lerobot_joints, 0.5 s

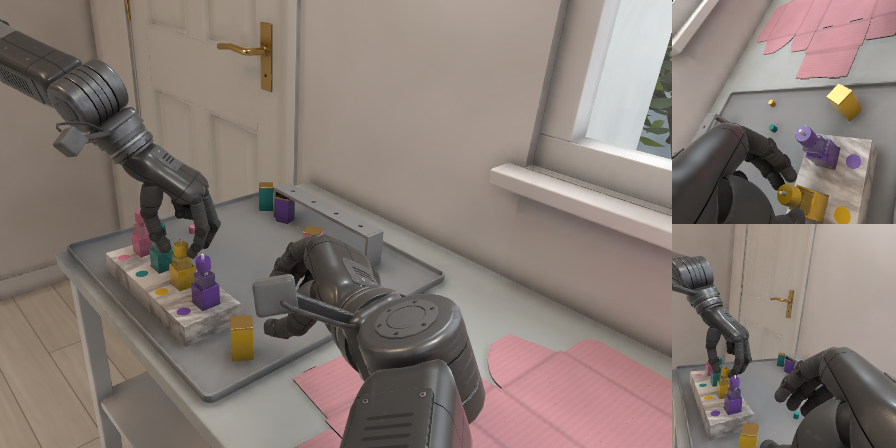R joints 57 78 -54 114 148 -38 -40, 430 -184 158, -9 71 -70, 66 57 50, 36, tips 15 21 124, 21 72 125, 4 72 125, -12 73 122, -28 75 109. L joints 111 45 -104 121 72 -51 40, 458 76 98, -1 1 -100, -71 70 1, 24, tips 15 -27 124, 23 -66 125, 6 -67 125, -10 -40 64, -22 -40 57. Torso joints 183. Base. Camera 149 -551 472, 62 65 -44, 74 -68 5
{"right_j1.pos": 57.4, "right_j2.pos": 77.9, "right_j3.pos": -54.0, "right_j4.pos": 114.4, "right_j5.pos": 147.6, "right_j6.pos": -38.3, "right_j7.pos": -40.4, "right_grip.pos": 38, "right_thumb_x.pos": 15.0, "right_thumb_y.pos": 20.9, "right_thumb_z.pos": 124.5, "right_index_x.pos": 21.0, "right_index_y.pos": 72.3, "right_index_z.pos": 125.4, "right_middle_x.pos": 4.1, "right_middle_y.pos": 72.3, "right_middle_z.pos": 125.4, "right_ring_x.pos": -12.4, "right_ring_y.pos": 73.0, "right_ring_z.pos": 121.7, "right_little_x.pos": -27.6, "right_little_y.pos": 74.8, "right_little_z.pos": 109.4, "left_j1.pos": 111.5, "left_j2.pos": 45.2, "left_j3.pos": -104.2, "left_j4.pos": 121.4, "left_j5.pos": 71.6, "left_j6.pos": -50.8, "left_j7.pos": 40.2, "left_grip.pos": 25, "left_thumb_x.pos": 14.8, "left_thumb_y.pos": -27.3, "left_thumb_z.pos": 123.9, "left_index_x.pos": 23.3, "left_index_y.pos": -66.0, "left_index_z.pos": 124.9, "left_middle_x.pos": 6.3, "left_middle_y.pos": -66.8, "left_middle_z.pos": 125.4, "left_ring_x.pos": -9.9, "left_ring_y.pos": -40.2, "left_ring_z.pos": 63.9, "left_little_x.pos": -22.0, "left_little_y.pos": -39.9, "left_little_z.pos": 57.4, "t1.pos": 183.1, "forward.pos": 0.0, "left.pos": 0.0, "turn_left.pos": 0.0}

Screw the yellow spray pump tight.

{"right_j1.pos": 57.3, "right_j2.pos": 77.8, "right_j3.pos": -54.1, "right_j4.pos": 114.3, "right_j5.pos": 147.6, "right_j6.pos": -38.3, "right_j7.pos": -40.6, "right_grip.pos": 38, "right_thumb_x.pos": 15.1, "right_thumb_y.pos": 20.5, "right_thumb_z.pos": 124.5, "right_index_x.pos": 20.9, "right_index_y.pos": 71.9, "right_index_z.pos": 125.7, "right_middle_x.pos": 4.1, "right_middle_y.pos": 72.3, "right_middle_z.pos": 125.4, "right_ring_x.pos": -12.5, "right_ring_y.pos": 72.9, "right_ring_z.pos": 121.8, "right_little_x.pos": -27.5, "right_little_y.pos": 75.1, "right_little_z.pos": 109.4, "left_j1.pos": 109.9, "left_j2.pos": 29.1, "left_j3.pos": -101.5, "left_j4.pos": 123.2, "left_j5.pos": 59.0, "left_j6.pos": -90.9, "left_j7.pos": 108.5, "left_grip.pos": 25, "left_thumb_x.pos": 14.6, "left_thumb_y.pos": -27.1, "left_thumb_z.pos": 123.9, "left_index_x.pos": 23.3, "left_index_y.pos": -66.1, "left_index_z.pos": 124.9, "left_middle_x.pos": 6.6, "left_middle_y.pos": -66.8, "left_middle_z.pos": 125.5, "left_ring_x.pos": -10.0, "left_ring_y.pos": -40.3, "left_ring_z.pos": 65.3, "left_little_x.pos": -21.6, "left_little_y.pos": -39.7, "left_little_z.pos": 58.3, "t1.pos": 184.5, "forward.pos": 0.0, "left.pos": 0.0, "turn_left.pos": 0.0}
